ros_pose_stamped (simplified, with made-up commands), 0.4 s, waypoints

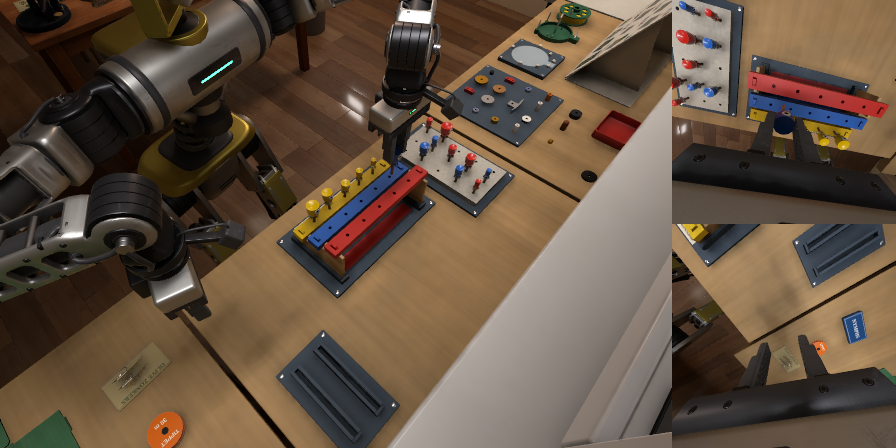R 340 -300 1023, 0 0 -100, 90 -44 0, 40. L 411 126 1003, 0 0 -100, -15 -99 0, 26. Base. Camera 635 -351 1527, -34 44 -83, 81 59 -2
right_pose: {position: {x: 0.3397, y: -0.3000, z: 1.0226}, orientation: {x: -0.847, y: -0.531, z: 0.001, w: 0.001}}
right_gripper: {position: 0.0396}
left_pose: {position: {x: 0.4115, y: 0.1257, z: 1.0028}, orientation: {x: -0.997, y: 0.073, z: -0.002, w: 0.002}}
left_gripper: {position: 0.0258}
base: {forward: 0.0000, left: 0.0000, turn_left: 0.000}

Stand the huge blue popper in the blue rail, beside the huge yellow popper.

right_pose: {position: {x: 0.3397, y: -0.2999, z: 1.0227}, orientation: {x: -0.847, y: -0.531, z: 0.001, w: 0.001}}
left_pose: {position: {x: 0.3792, y: 0.0108, z: 0.9944}, orientation: {x: -0.997, y: 0.073, z: -0.001, w: 0.000}}
left_gripper: {position: 0.0180}
base: {forward: 0.0002, left: 0.0000, turn_left: 0.000}
